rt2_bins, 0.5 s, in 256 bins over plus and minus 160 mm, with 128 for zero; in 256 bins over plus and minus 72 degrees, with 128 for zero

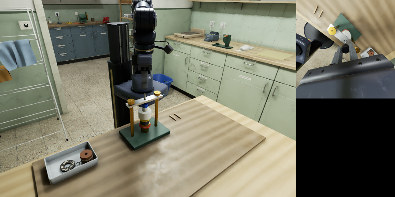R 414 -349 1078, 0 0 -100, 71 -70 0, 23. Base. Camera 849 -804 1360, -59 65 -48, 73 68 1

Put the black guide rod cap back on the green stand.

0 129 128 105 128 128 128 223 128 128 128
